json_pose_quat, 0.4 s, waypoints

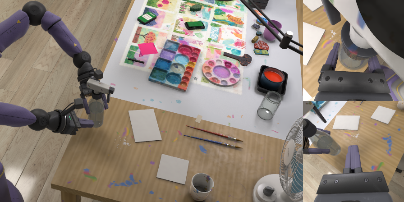R 480 200 170, 50 72 -48, 81 -58 -3, 0. L 439 304 119, 70 -47 -53, -56 -83 0, 55. Camera 928 -464 1180, -24 63 -74, 86 49 13
{"right": {"position": [0.480, 0.200, 0.170], "rotation": [0.244, -0.767, -0.386, -0.450], "gripper": 0.000}, "left": {"position": [0.439, 0.304, 0.119], "rotation": [0.141, 0.836, -0.257, 0.463], "gripper": 0.055}}

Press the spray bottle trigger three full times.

{"right": {"position": [0.483, 0.205, 0.170], "rotation": [0.247, -0.759, -0.392, -0.457], "gripper": 0.001}, "left": {"position": [0.436, 0.286, 0.120], "rotation": [0.211, 0.788, -0.377, 0.438], "gripper": 0.046}}
